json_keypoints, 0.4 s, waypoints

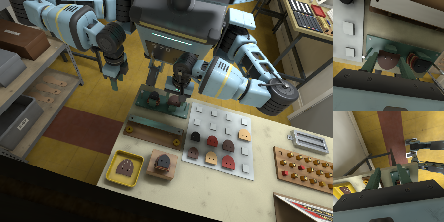R 374 -167 110, 0 0 -100, -100 0 0, 46. L 343 81 59, 0 1 -100, 1 -100 -1, 59. Base. Camera 794 61 650, -55 0 -84, -23 96 15
{"right": {"points": [374.5, -167.1, 230.4, 407.1, -167.4, 110.4, 341.5, -167.5, 110.5]}, "left": {"points": [343.3, 79.8, 179.3, 343.8, 41.9, 58.8, 342.9, 120.6, 59.8]}, "base": [0.0, 0.0, 0.000]}

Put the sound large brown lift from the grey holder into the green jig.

{"right": {"points": [374.1, -167.3, 230.4, 407.1, -167.3, 110.4, 341.5, -167.6, 110.3]}, "left": {"points": [343.5, 79.0, 168.8, 343.6, 45.7, 48.2, 343.2, 116.7, 49.5]}, "base": [-0.7, 0.1, 0.000]}
